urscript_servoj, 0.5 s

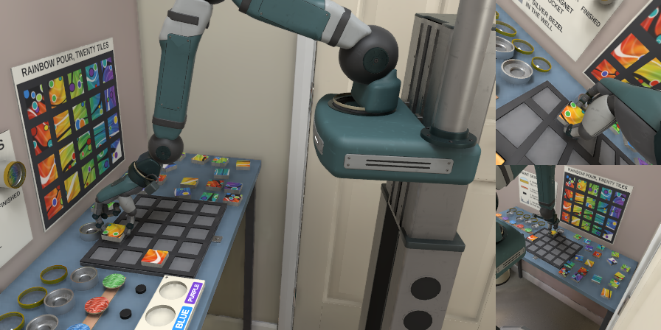R joints -6 60 110 -30 6, 595 72 38, 5 6 -100, 100 2 5, 26, tips 15 18 124, 15 74 125, 6 45 63. Torso joints 778. Base. Camera 227 899 593, 7 -91 -41, -100 -9 2
servoj([-0.1000, 1.0427, 1.9157, -0.5192, 0.0989])
rq_move(185)
set_thumb([0.015, 0.018, 0.124])
set_index([0.015, 0.074, 0.125])
set_middle([0.006, 0.045, 0.063])
set_torso([0.778])
set_base([0.000, 0.000, 0.0000])

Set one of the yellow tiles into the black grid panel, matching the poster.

servoj([-0.1047, 1.0649, 1.9001, -0.5190, 0.0963])
rq_move(227)
set_thumb([0.015, 0.028, 0.122])
set_index([0.016, 0.063, 0.123])
set_base([0.000, 0.000, -0.0003])
